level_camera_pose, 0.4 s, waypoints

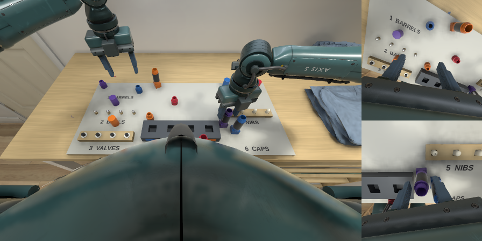R 165 393 281, 0 100 0, 98 0 22, 46. L -191 298 390, 1 100 0, 98 -1 21, 69. Base. Head 0 57. Camera 481, 0 84 54, 100 0 0
R541598320500600500598500522046 L452575348501600500598499521069 B500500500 E500500

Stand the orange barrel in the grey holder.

R541602320500600500598500522002 L466581367500600501592499539046
